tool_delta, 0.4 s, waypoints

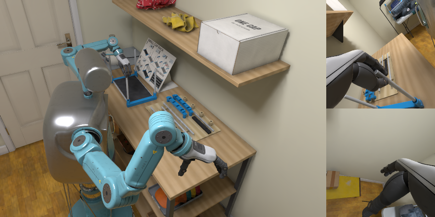R 135 610 471, 9 100 0, 100 -9 -2, 96, tips 15 -12 123, 21 106 124, 4 106 125. L -208 863 1433, 14 98 -16, -71 21 67, 3, tips 15 -37 124, 24 -56 125, 6 -54 124. Base. Camera 1122, 2 62 78, 100 -4 0

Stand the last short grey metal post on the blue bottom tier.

R500500500 L499502510500500500497t502485494i498509497m500506497 B500500500
